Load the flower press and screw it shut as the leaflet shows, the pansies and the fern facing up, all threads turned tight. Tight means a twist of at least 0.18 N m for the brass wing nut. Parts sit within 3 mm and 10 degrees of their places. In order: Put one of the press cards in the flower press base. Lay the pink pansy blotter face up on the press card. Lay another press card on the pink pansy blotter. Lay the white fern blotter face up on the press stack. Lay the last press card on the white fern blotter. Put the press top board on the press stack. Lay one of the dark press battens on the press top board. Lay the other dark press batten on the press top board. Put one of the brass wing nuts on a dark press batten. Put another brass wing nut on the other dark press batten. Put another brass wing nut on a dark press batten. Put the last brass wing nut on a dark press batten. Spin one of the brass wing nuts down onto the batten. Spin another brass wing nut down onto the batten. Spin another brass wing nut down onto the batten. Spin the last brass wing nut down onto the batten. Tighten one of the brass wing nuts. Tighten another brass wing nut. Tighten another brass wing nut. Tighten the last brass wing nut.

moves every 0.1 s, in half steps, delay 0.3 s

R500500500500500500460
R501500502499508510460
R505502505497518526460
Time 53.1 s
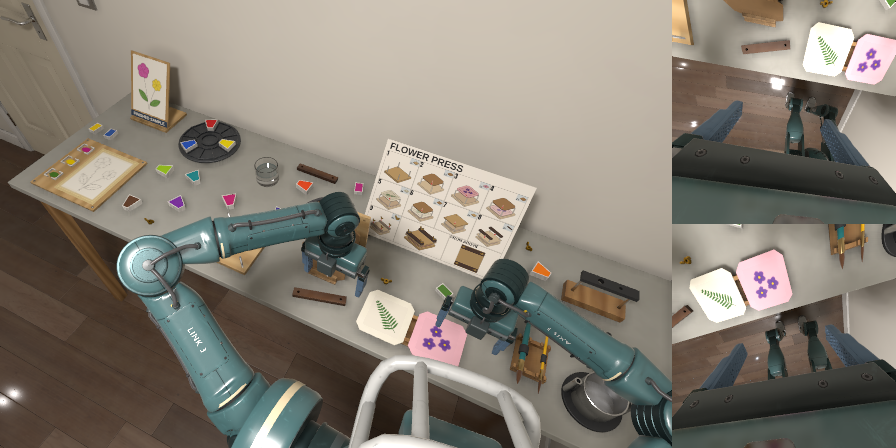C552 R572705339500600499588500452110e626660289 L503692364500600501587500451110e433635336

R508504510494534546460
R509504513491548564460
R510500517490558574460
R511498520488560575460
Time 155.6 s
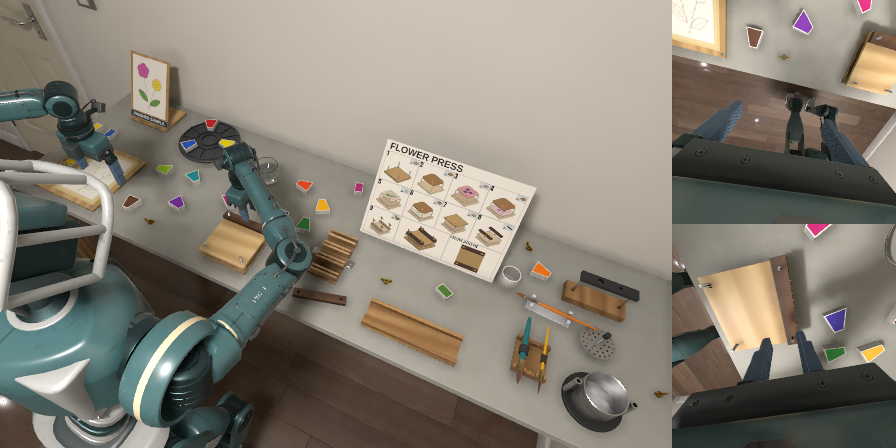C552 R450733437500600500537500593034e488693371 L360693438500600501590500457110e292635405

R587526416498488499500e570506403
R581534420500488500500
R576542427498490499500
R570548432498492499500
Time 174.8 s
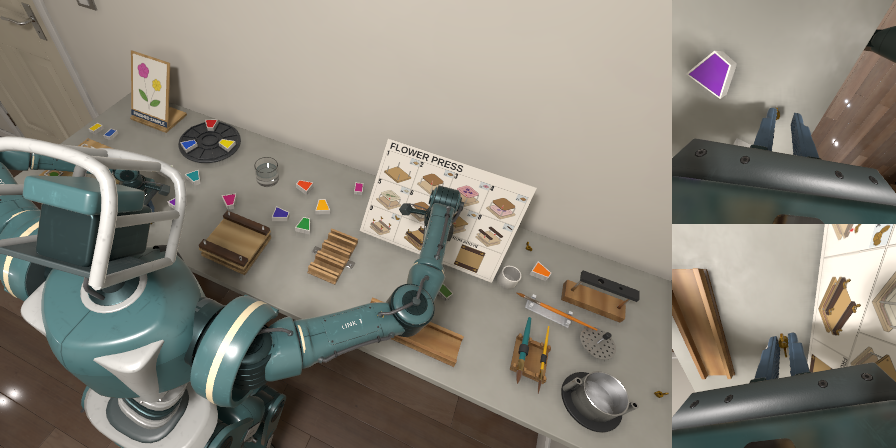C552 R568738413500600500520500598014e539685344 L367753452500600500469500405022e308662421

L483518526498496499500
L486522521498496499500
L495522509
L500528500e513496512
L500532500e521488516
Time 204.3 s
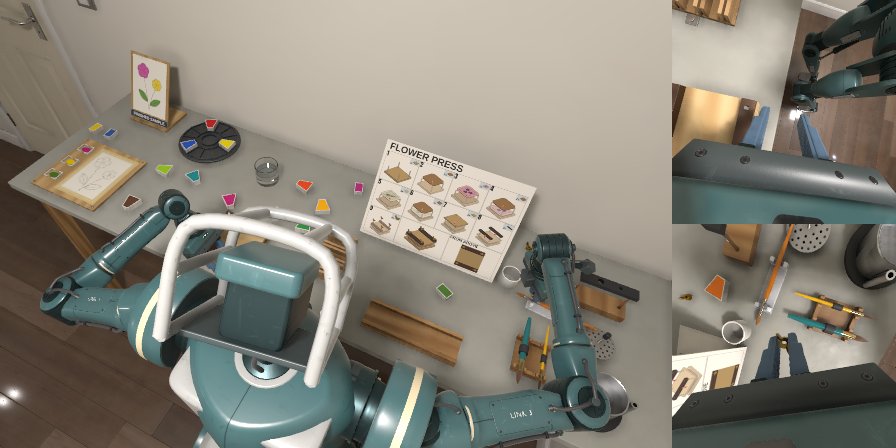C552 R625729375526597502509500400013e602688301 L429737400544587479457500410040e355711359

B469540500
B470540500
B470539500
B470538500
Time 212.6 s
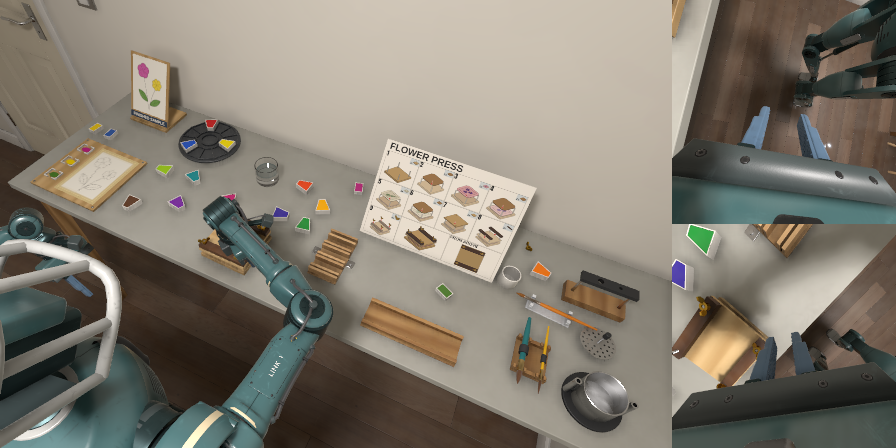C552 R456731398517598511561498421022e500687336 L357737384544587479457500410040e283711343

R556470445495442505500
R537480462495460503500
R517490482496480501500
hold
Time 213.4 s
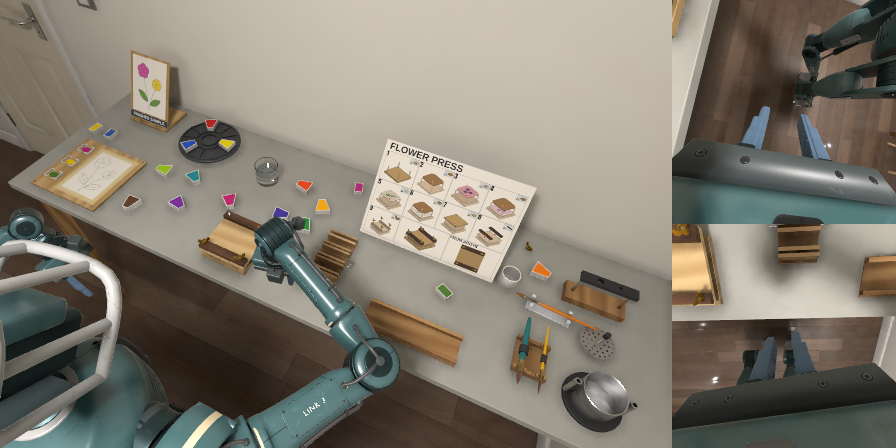C552 R475720380503599513597500476022e519683316 L357737384544587479457500410040e283711343

B502498500
B504495500
B507491500
B511488500
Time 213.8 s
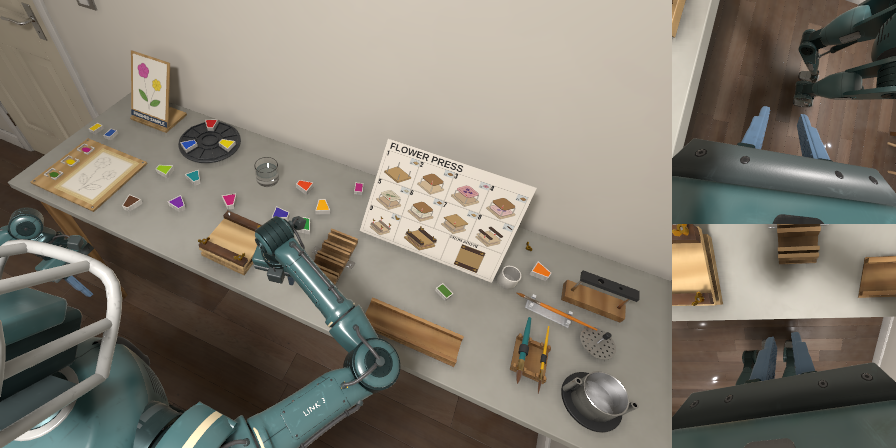C552 R475720380503599514597500476022e519683316 L357737384544587479457500410040e284711343

B514484500
B517481500
B519478500
B521475500
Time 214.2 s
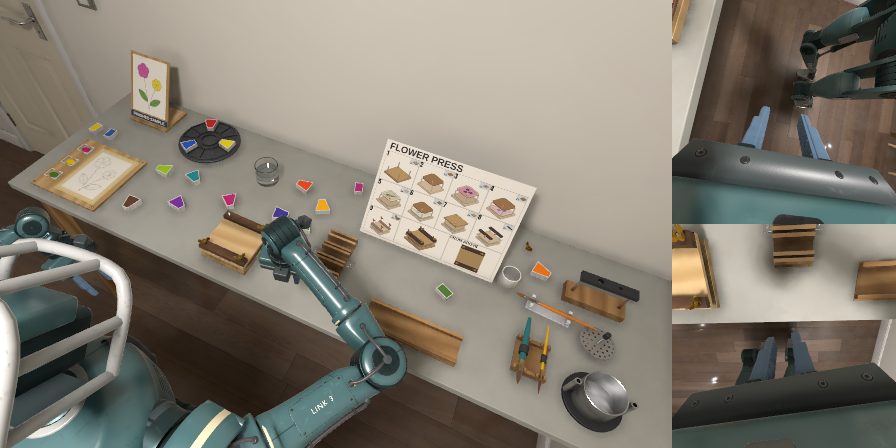C552 R480720381503599514597500476022e525683318 L362737385544587479457500410040e290711345

B524472500
B526470500
B528468500
B530465500
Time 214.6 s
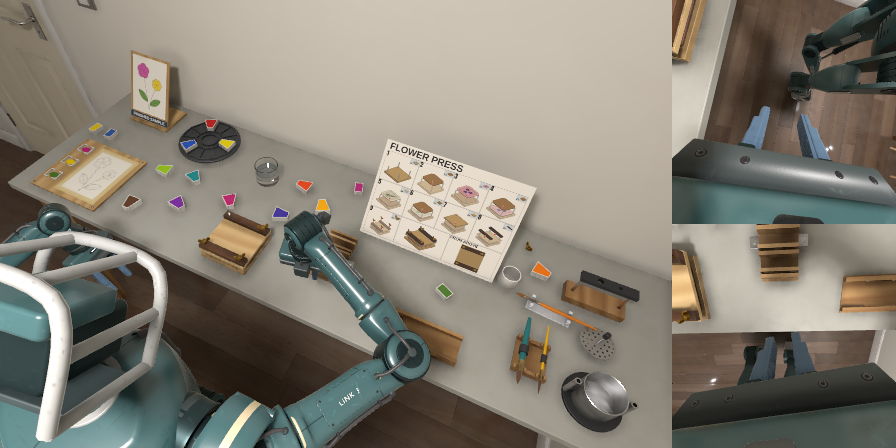C552 R493720385503599513597500476022e538683321 L374737389544587479457500410040e303711348

B531463500
B532462500
B533462500
R498500499 B535461500
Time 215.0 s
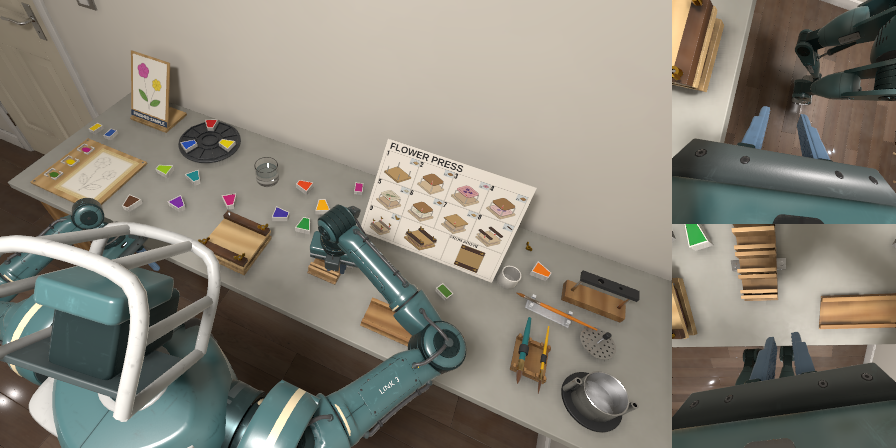C552 R510720390503599514597500476022e557683326 L392737394544587479457500410040e321711353

B535460500
B535460500
B535459500
B534460499
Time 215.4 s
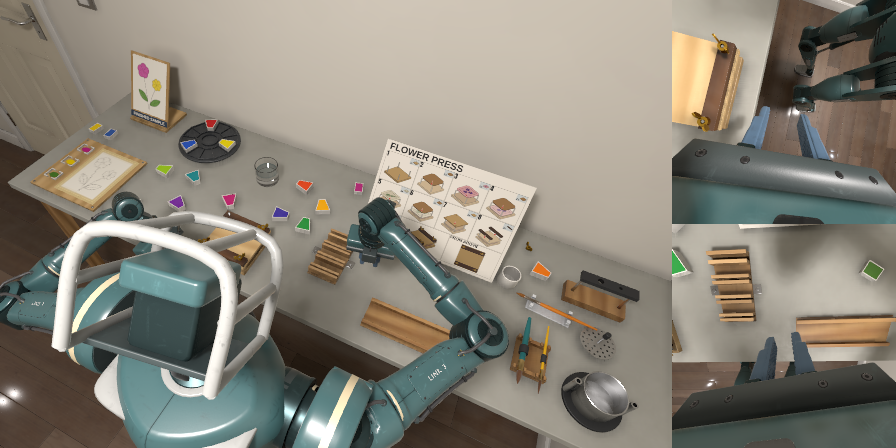C552 R531720396503599514597500476022e578684332 L413737400544587479457500410040e342711359

B533461499
B532463500
B531464500
B530466500
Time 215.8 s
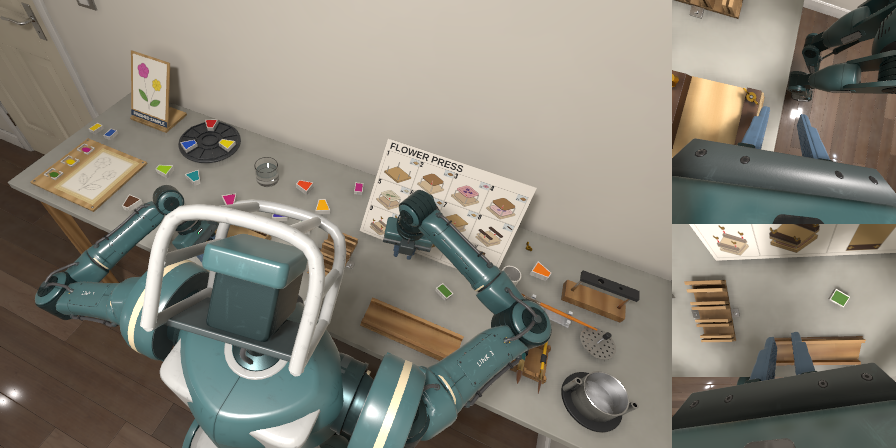C552 R553720401503599513597500476022e599684338 L435737405544587479457500410040e364711365

B528468500
B526470500
B524472500
B521475500
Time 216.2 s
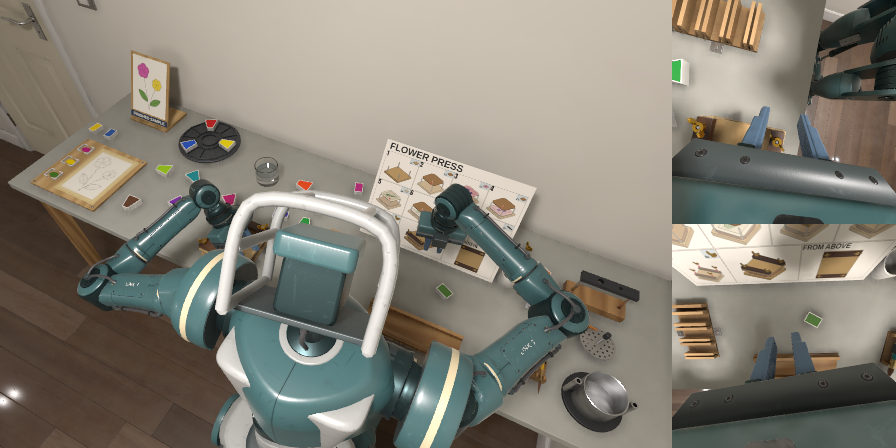C552 R572720407503599513597500476022e618684343 L454737411544587479457500410040e383711371

B519479500
B516482500
B513485500
B510488500
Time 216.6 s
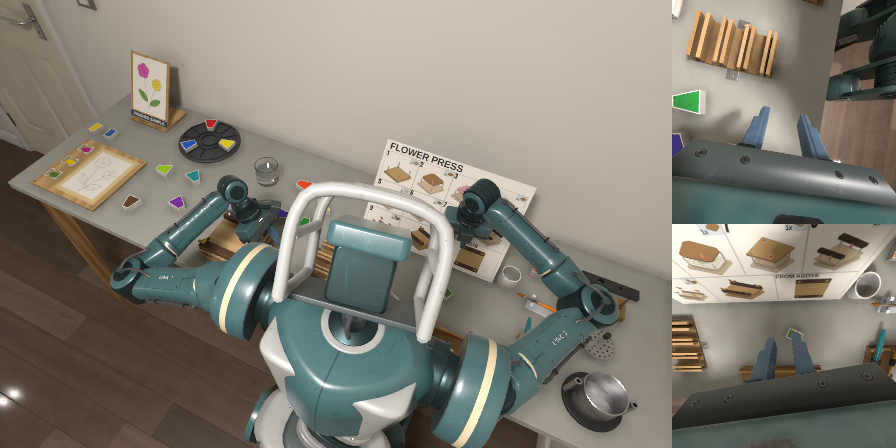C552 R587721410503599513597500476022e632684347 L469737415544587479457500410040e396711374

B507492500
B504496500
hold
hold
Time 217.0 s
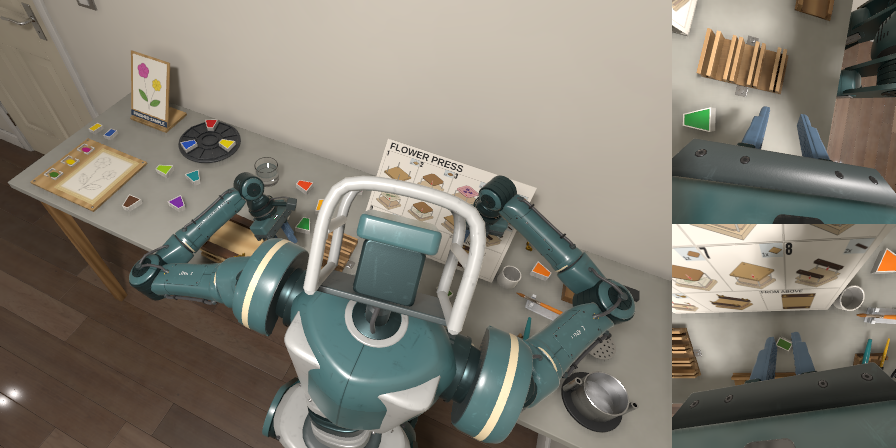C552 R595720413503599514597500476022e638684349 L476737417544587479457500410040e403711376

hold
hold
R523504492
R548506482
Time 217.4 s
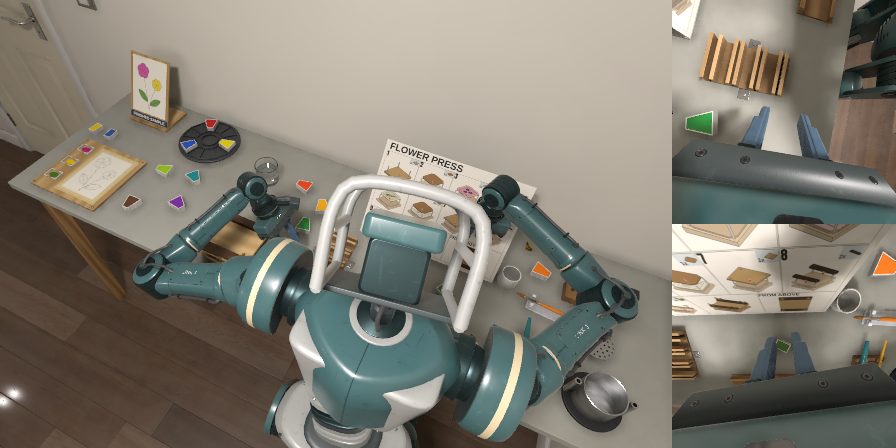C552 R595720413503599513597500476022e639684349 L477737417544587479457500410040e403711376

R578510471
R599514464
R610516459
R612516460
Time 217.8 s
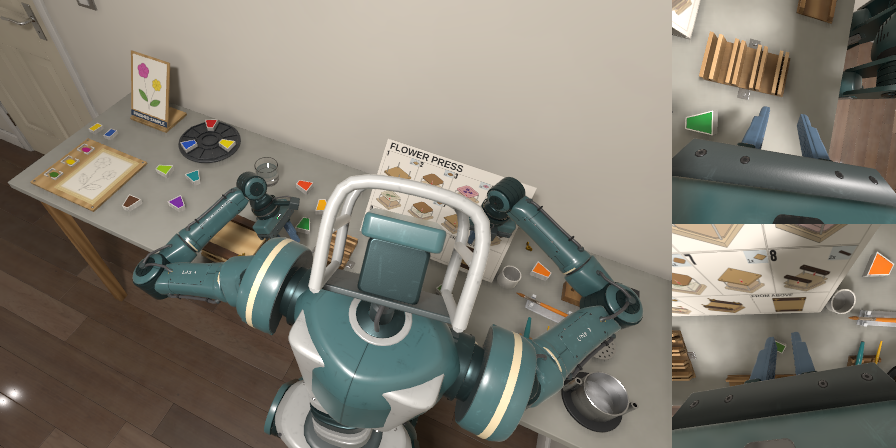C552 R602721410503599514597500476022e643684342 L477737417544587479457500410040e403711376

R609516465
R600518473e516496440
R588524488e509500459
R574528503e502504484
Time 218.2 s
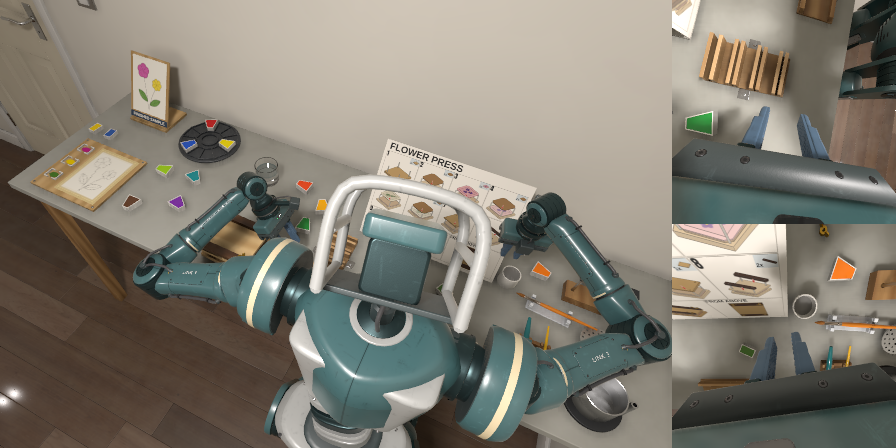C552 R625725402503599514597500476022e649686324 L477737417544587479457500410040e403711376

R560534522
R550542538
R535546555
R527548563
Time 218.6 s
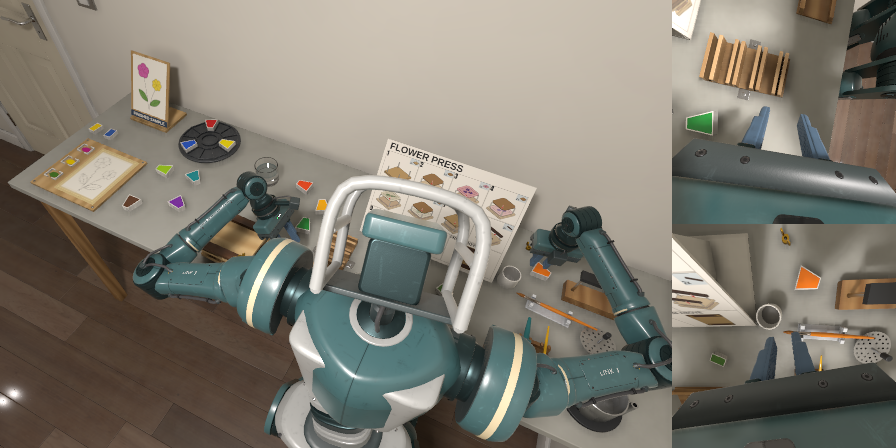C552 R642730400503599513597500476022e650686320 L477737417544587479457500410040e403711376

R521546568
R523548568
R523550570
R521546568
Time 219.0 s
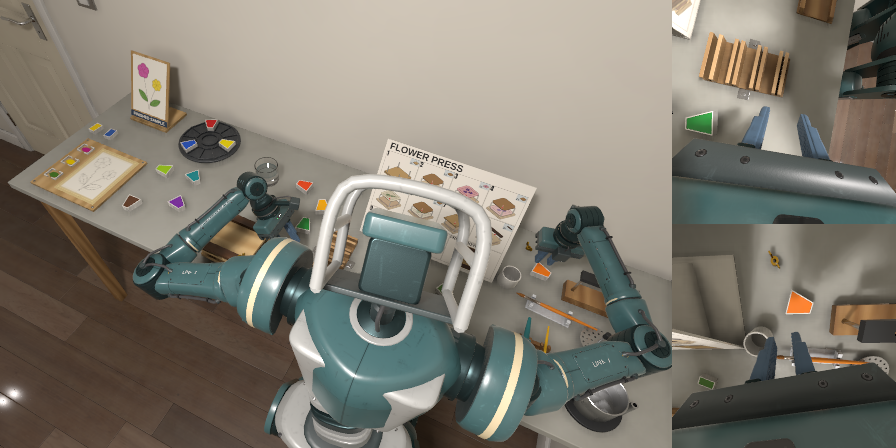C552 R650740411503599513597500476022e647690331 L477737417544587479457500410040e403711376

R516538556
R512526540
R507512520
R502502509
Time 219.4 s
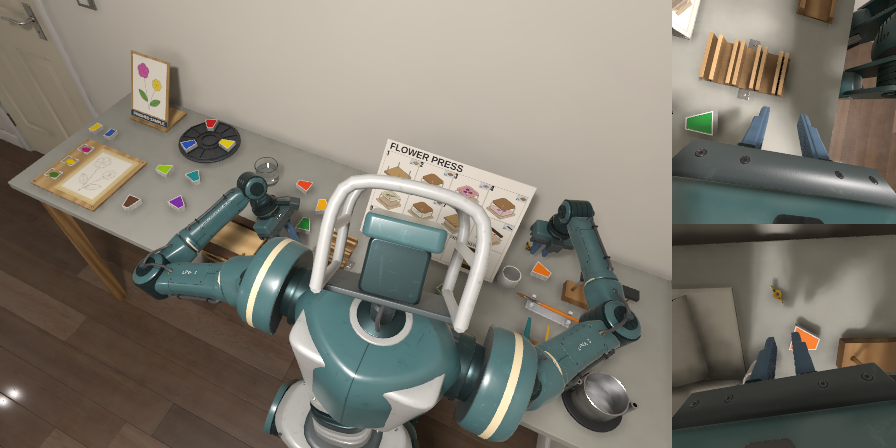C552 R655750425503599513597500476022e639693346 L477737417544587479457500410040e403711376

hold
hold
hold
hold
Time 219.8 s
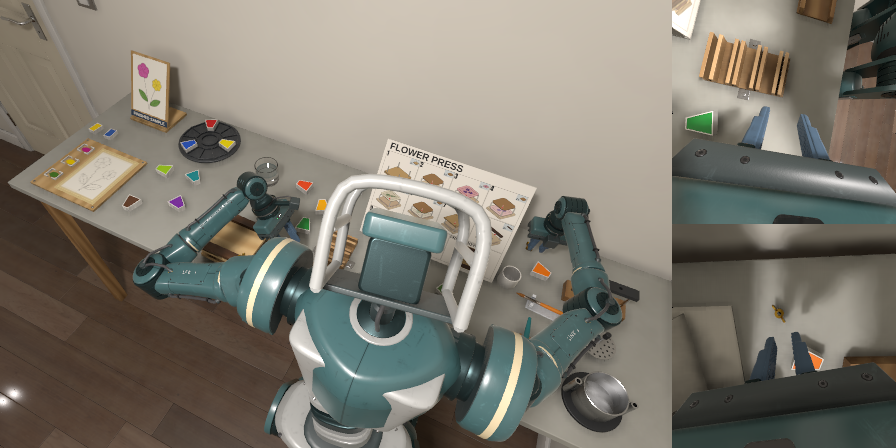C552 R656752429504599513597500476022e637694349 L477737417544587479457500410040e403711376

hold
R504508516499492502500
R506516531499486502500
R506520541500482500500
R507520537500484500500
R504520522500490500500
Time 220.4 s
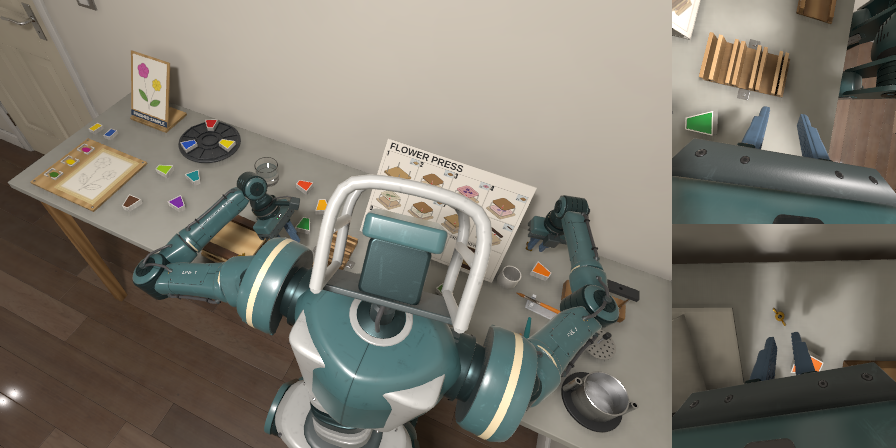C552 R657754432502599513598501481022e634694354 L477737417544587479457500410040e403711376

R502520509
R504528501
R502534501
R500528500
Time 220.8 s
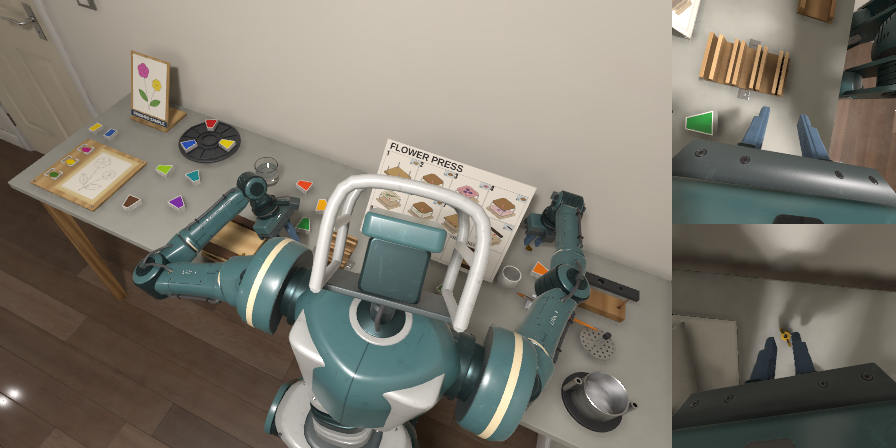C552 R658758437501599513599501489022e625693363 L477737417544587479457500410040e403711376

R500516500
R500508500
hold
hold
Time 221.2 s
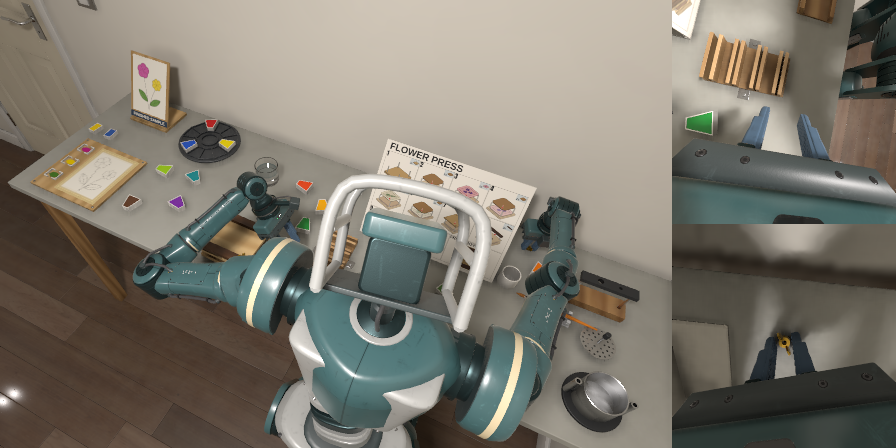C552 R658763437501599513599501489022e621695366 L477737417544587479457500410040e403711376

R500502500
R500500500500500500478
R500498500
hold
hold
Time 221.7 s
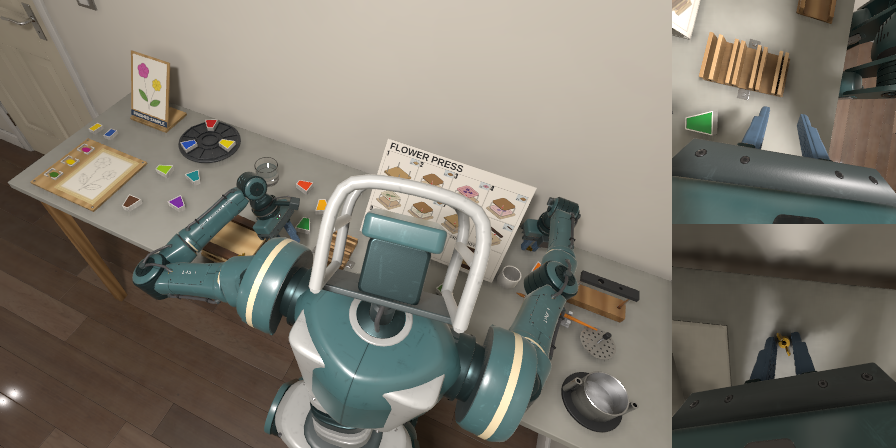C552 R658763437501599513599500489022e621695365 L477737417544587479457500410040e403711376

hold
hold
R500486494
R498470485
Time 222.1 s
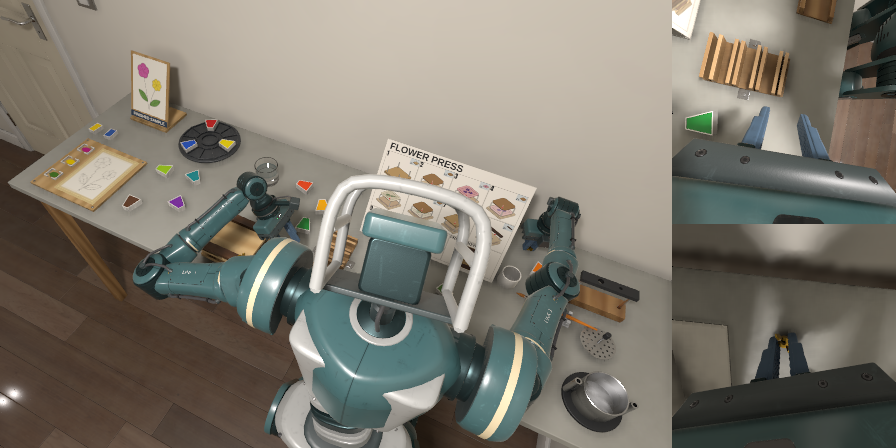C552 R658763437501599513599500489013e622695365 L477737417544587479457500410040e403711376

R496452470e568490433
R491440456e572482426
R484432438
R476428421
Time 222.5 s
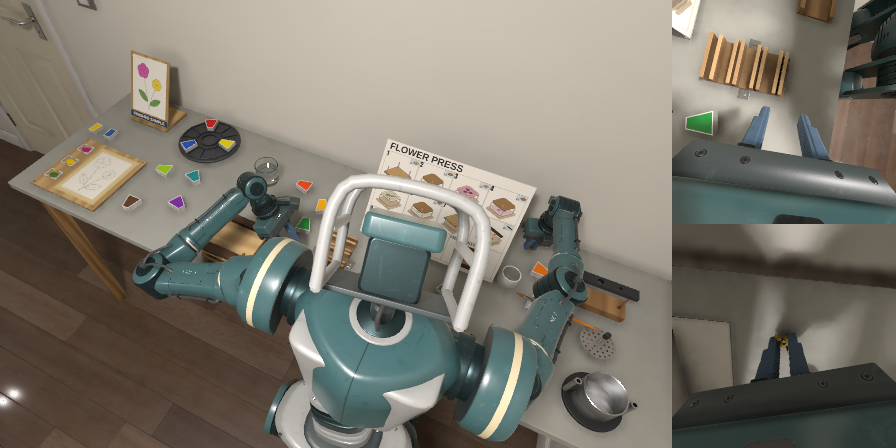C552 R657759435502599514599500488013e631695357 L477737417544587479457500410040e403711376

R472426410
R470426405
R463428407
R455430411e528468420
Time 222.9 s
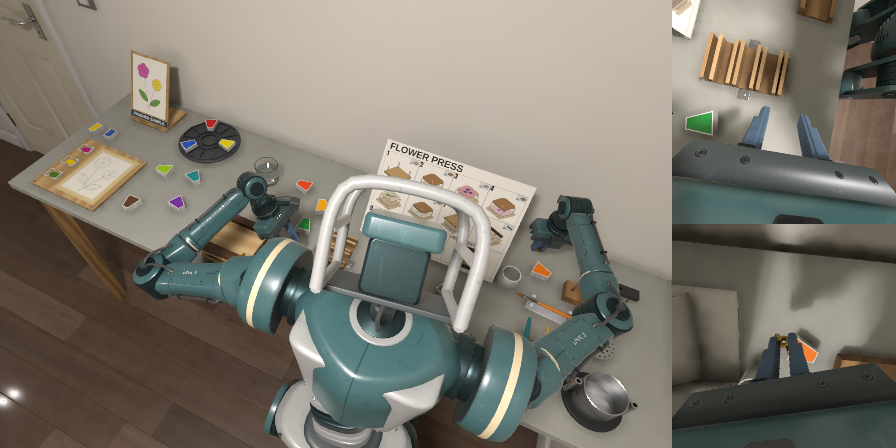C552 R654745422502599514599500489013e644691337 L477737417544587479457500410040e403711376

R429434431e516470446
R403442451
R401452469
R417462478
